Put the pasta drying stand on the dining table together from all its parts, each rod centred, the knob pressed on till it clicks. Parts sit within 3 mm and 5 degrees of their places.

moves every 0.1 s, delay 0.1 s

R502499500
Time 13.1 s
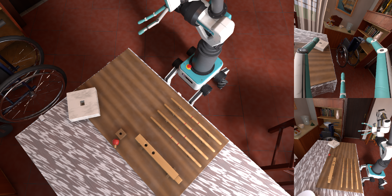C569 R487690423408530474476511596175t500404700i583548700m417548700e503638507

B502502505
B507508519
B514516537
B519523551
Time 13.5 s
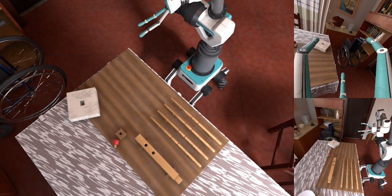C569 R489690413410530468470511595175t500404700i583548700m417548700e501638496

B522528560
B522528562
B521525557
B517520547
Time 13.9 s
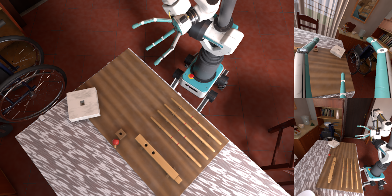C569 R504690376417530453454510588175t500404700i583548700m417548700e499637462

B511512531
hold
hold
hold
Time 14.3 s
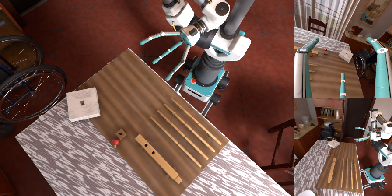C569 R508690367419530449449511586175t500404700i583548700m417548700e497639453

hold
hold
hold
R503498500e500500503 B500500500
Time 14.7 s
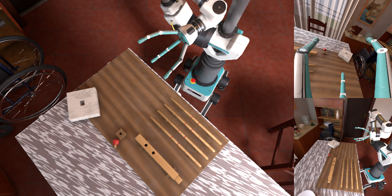C569 R507690367420530449449511586175t500404700i583548700m417548700e498638453

R503493501e513491519
R503484504499500501500e529479535
R505472505e541469545
R505464504e539466543
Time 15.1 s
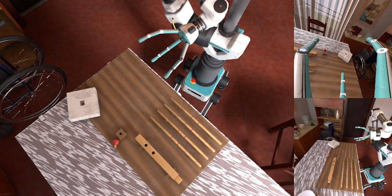C569 R508686368419529449450511586175t500404700i583548700m417548700e506633462

R503465502e525468529
R501468500e510471515
R500472500e501473505
R500472499e497474501
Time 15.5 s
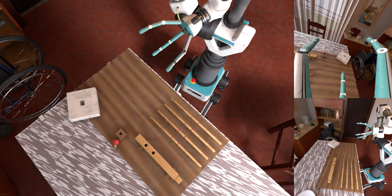C569 R508675369419529449450511586175t500404700i583548700m417548700e513622469

R500474499e496474499
R500475498e495474497
R500480498e495473494
R500488497501500500500e495479493
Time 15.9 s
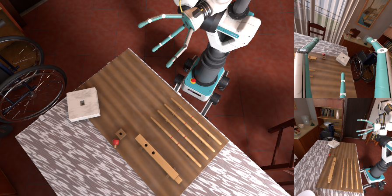C569 R507668368419529449450511586175t500404700i583548700m417548700e513615469

Re496488495
R501499498
R501499499
hold
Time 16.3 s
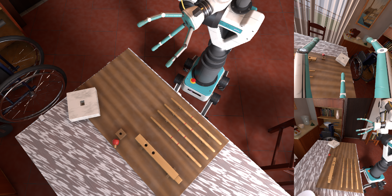C569 R507667367419530449450510586175t500404700i583548700m417548700e513609466

hold
R500499501496500494500t500504500i497498500m503498500e480511504
R498500501492500488500t500509500i492495500m508495500e465521505
R496501501488500483500t500512500i490494500m510494500
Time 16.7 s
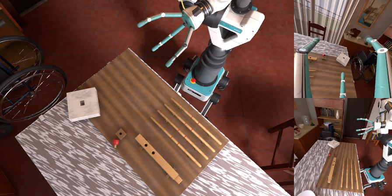C569 R507667367421532448450516585170t500408700i579546700m421546700e508612466

R494503501487500481500t500511500i490495500m510495500
R494504501486499480500t500511500i490495500m510495500
R492506500486499479500t500511500i490495500m510495500
R490508499486499478500t500511500i491494500m509494500
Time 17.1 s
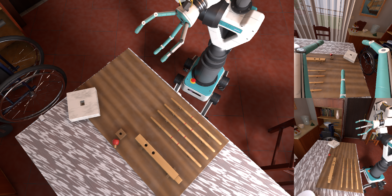C569 R505669367430541442456539581139t500424700i566538700m434538700e497621472

R489509499486499478500t500511500i491494500m509494500
R489510499486498478500t500511500i491494500m509494500
R489511499486498478500t500511500i490495500m510495500
R488513498486498478500t500511500i490495500m510495500
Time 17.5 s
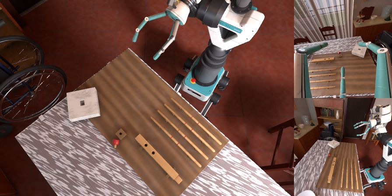C569 R502672366440548435466558574115t500437700i556532700m444532700e488631478

R488514498487497478500t500511500i490494500m510495500
R487515497487497478500t500511500i490494500m510494500
R487516497487497478500t500512500i490494500m510494500
R486517495487496478500t500512500i490494500m510494500
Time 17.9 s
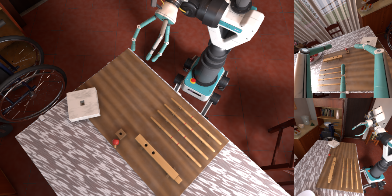C569 R498678364457551426483576562083t500453700i542524700m458524700e476656487

R486518494488496478500t500501500i498499500m502499500
R486518493488495478500t500511498i486492498m514492498
R486519493488495478500t500503500i498499500m502499500
R486520492489494478500t500508499i491495499m509495499
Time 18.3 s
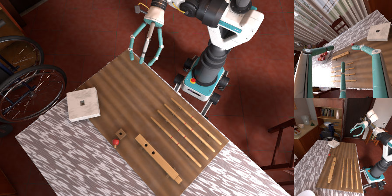C569 R494684362472550418499585553062t500462699i532518699m468519699e471674491

R485521491489494478500t500498501i503502501m497501501
R485522489489493477500i501501500
R486523488489493477500
R487525486490492477500m499501500
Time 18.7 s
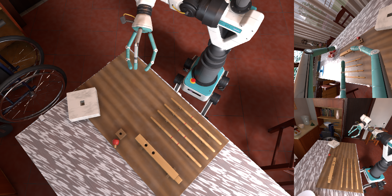C569 R490692358493544411521588542062t500462700i532519699m467519700e472702496

R487525484491492478500
R487527481491491478500e512535507
R487527479492491478500e508526503
R488529476493490477500e503518498
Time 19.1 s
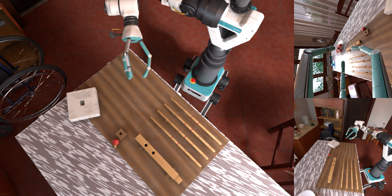C569 R487700351513536407539584538063t500462700i533519699m467519700e475714498

R490530473494490477500
R492529470496490479500
R493528470497491482500
R495526471499492484500
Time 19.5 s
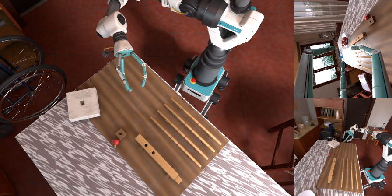C569 R485709342531526409554574540063t500462700i533519699m467519700e473714494

R498524472501493486500
R501521471502493488500e491530462
R503520471503493490500e494540458
R507522464506492489500e494543445
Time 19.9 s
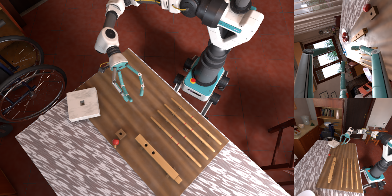C569 R485716333542522412561565546063t500462700i533519699m467519700e470721483

R511526454511491489500e492537431
R517527444517491489500
R522526440521493491500
R525523441524495494500
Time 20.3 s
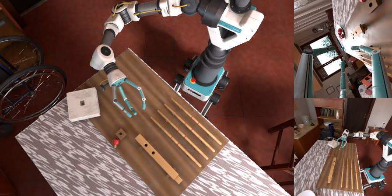C569 R490726318554529421563549561063t500462700i533519699m467519700e467731459

R526519445525497497500
R526517449526500500500
R526514454526502502500
R526513458526504504500
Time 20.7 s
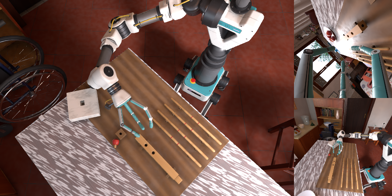C569 R498733303557546432562531572063t500462700i533519699m467519700e466728440

R526512462526506505500
R525513465525507505500
R524514468524508506500
R522515472523508506500
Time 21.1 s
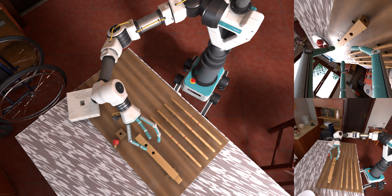C569 R507740290550568446566511575063t500462700i533519699m467519700e468716415

R519516476522509506500
R514513483517507506500
R509508490510505504500
hold
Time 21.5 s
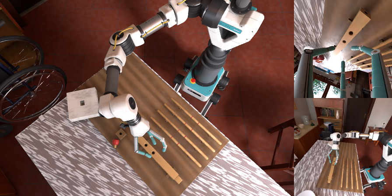C569 R511746284542581458571500570063t500462700i533519699m467519700e473710401

hold
hold
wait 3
R502498501
R503497501
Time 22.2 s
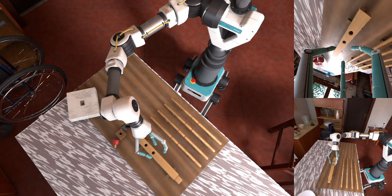C569 R511746284541581458572500570063t500462700i533519699m467519700e473709401

hold
hold
hold
R502507499
R502516497
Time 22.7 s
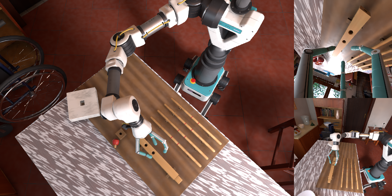C569 R511746284541581458572500570063t500462700i533519699m467519700e473709401

R503524495
R505526493
R507525493
R508524493
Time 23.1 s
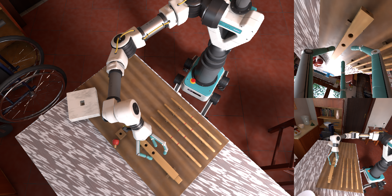C569 R512753282541581458572500570063t500462700i533519699m467519700e475713400

R506520494
R505515495
R504509498
hold
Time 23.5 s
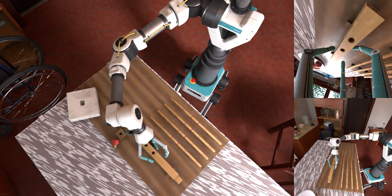C569 R514760280541581458572500570063t500462700i533519699m467519700e476716398

hold
hold
Rt500503500i498499500m503498500
Rt500505500i496497500m504497500
Rt500505500m504497500
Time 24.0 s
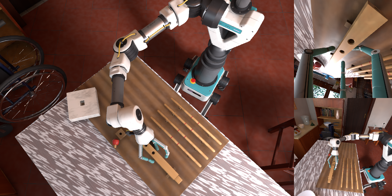C569 R514761280541581458572500570062t500463700i532519699m468519700e476716398

Rt500505500i496497500m505497500
Rt500505500i496498500m505498500
Rt500501500i496498500m505498500
Ri496498500m505497500
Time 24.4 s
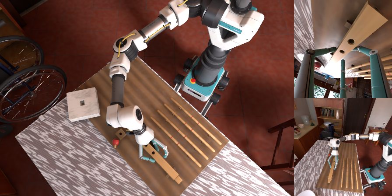C569 R514761280541581458572500570048t500470700i527515699m474515700e476716399

Ri496498500m505497500
Ri496498500m505497500
Ri496498500m505497500
Ri496498500m500499500
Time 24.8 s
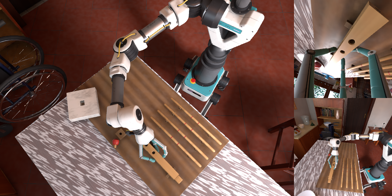C569 R514761280541581458572500570041t500469700i522513699m480512700e476716399

Ri496497500
Ri496497500
Ri496497500
Ri496497500
Ri495497500
Ri495496500
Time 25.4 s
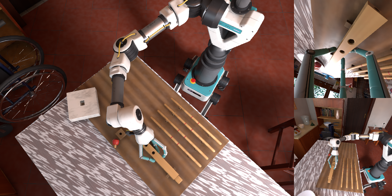C569 R514761280541581458572500570038t500468700i517511700m479512700e476716399

Ri495496500
Rt500507498i492494496m508495497
Rt500523494i476484488m526485490
Rt500536487i462475477m541477479
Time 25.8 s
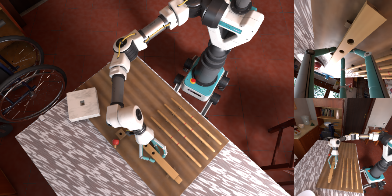C569 R514761280541581458572500570031t500469699i511509699m483510699e476716399

Rt500541484i463472476m537475479
Rt500544483i471471480m527475483
Rt500540486i472469480m526473484
R502496500i473468480m525472483
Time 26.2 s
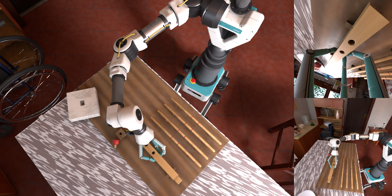C569 R514761280541581458572500570020t500471698i502510696m494509695e476716399

R502489500i473467480
R501481500
R501474501t500540485i475467480m524471483
R501473501i476466481m524471484
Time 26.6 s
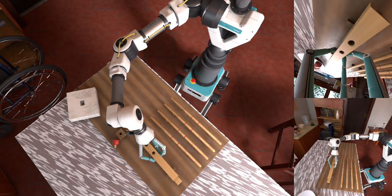C569 R514758280541581458572500570020t500470698i501509696m494508696e476714398

R501480501
Ri478466482m522472485
hold
R501497501t500542485i480466482m521472485
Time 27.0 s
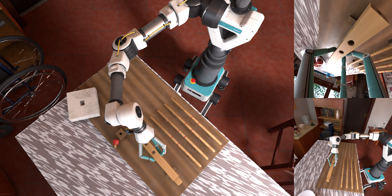C569 R514752280541581458572500570019t500469698i501507696m493507696e476712398

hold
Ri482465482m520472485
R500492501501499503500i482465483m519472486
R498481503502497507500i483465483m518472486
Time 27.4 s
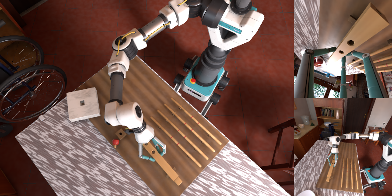C569 R514752281540582459572500570019t500468698i501507696m493506696e476711397

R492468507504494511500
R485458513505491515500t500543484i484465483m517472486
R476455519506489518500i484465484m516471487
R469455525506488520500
